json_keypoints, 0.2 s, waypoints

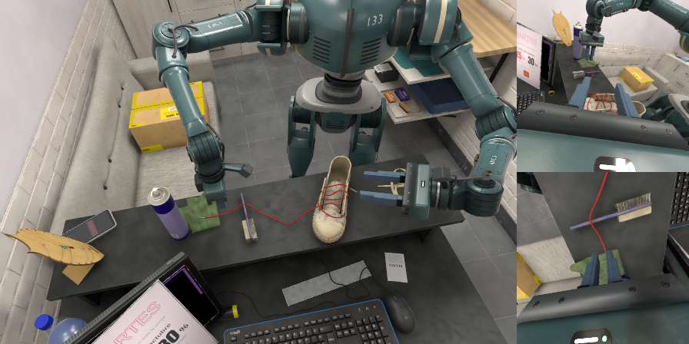R 527 -284 73, 0 0 -100, 93 36 0, 14. L 513 72 191, -14 -97 -20, -99 15 0, 44. Base. Camera 951 -30 785, -59 -19 -79, -20 98 -9
{"right": {"points": [527.3, -283.8, 193.3, 511.6, -289.9, 73.3, 543.2, -277.9, 73.3]}, "left": {"points": [530.0, 187.8, 215.4, 481.0, 76.2, 191.5, 544.7, 66.9, 191.2]}, "base": [0.0, 0.0, 0.000]}

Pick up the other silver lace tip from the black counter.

{"right": {"points": [527.2, -283.4, 193.4, 511.6, -289.4, 73.3, 543.1, -277.5, 73.4]}}
